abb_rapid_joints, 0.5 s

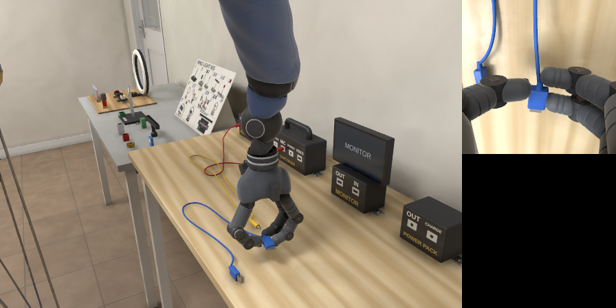R joints 66 101 -113 115 -45 -14 133, 285 -713 50, -1 -1 -100, 81 -59 0, 11, tips 0 -19 158, 15 11 160, -15 18 160. Torso joints 889. Base. Camera -352 -1015 558, 79 46 -40, 48 -87 -5
MoveAbsJ [66.2,101.2,-113.1,114.5,-45.3,-14.2,133.2], vmax, fine, tool0;
g_MoveTo 10.9;
Set_thumb [0.0,-19.3,158.0];
Set_index [15.2,10.7,159.8];
Set_middle [-15.2,17.6,159.7];
Set_torso [889.5];
Set_base [0.0,0.0,0.0];

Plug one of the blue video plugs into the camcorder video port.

MoveAbsJ [64.4,94.1,-108.7,119.7,-44.9,-39.9,121.6], vmax, fine, tool0;
g_MoveTo 0.0;
Set_thumb [0.0,-13.3,155.3];
Set_index [15.2,5.8,157.5];
Set_middle [-15.2,12.5,157.6];
